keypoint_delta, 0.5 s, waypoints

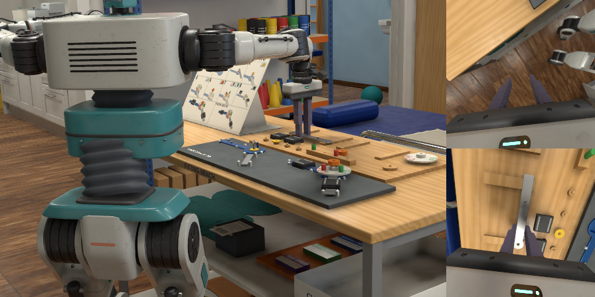R 238 491 2148, 0 100 0, -84 0 -55, 23. L -401 361 2122, 0 100 0, 15 0 -99, 50. Base. Camera 522, -1 24 97, 100 4 0

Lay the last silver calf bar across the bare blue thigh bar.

R500470500481500487519500513 L499500500501500501501500501
